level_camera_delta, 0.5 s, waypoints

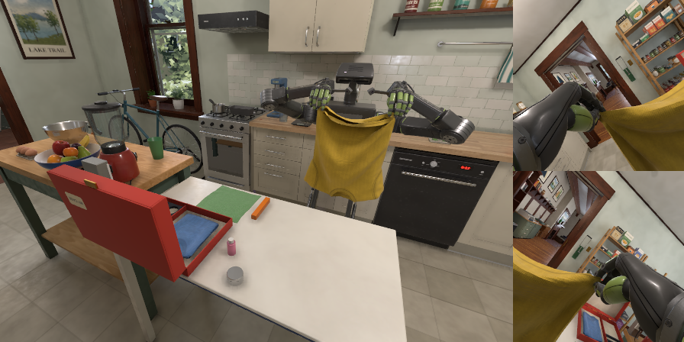R 273 200 977, -29 70 -65, -28 -71 -65, 0, tips 16 49 120, 23 59 126, 5 37 120, -13 47 121, -28 49 109. L 509 196 864, -31 70 -64, 29 71 64, 0, tips 11 -57 117, 22 -54 124, 2 -62 126, -13 -53 122, -28 -55 109. Base. Camera 1469, 0 45 89, 100 -1 0

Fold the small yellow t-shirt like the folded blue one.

R499539499509500496500t505529480i496473487m500497498r500500500l500500500 L499539499509500496500t509478485i498521490m502515494r500500500l500499500 B500500500
